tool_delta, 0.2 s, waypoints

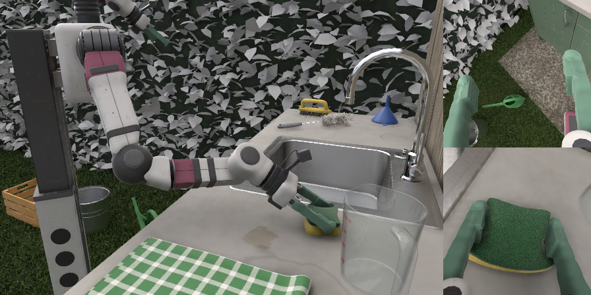R 224 374 630, 83 52 -22, -26 1 -97, 68. L -247 25 1375, 57 66 50, 57 12 -81, 100. Camera 1311, 0 33 95, 100 0 0

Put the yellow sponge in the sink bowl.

R510502522500500500497 L501502500500500500500
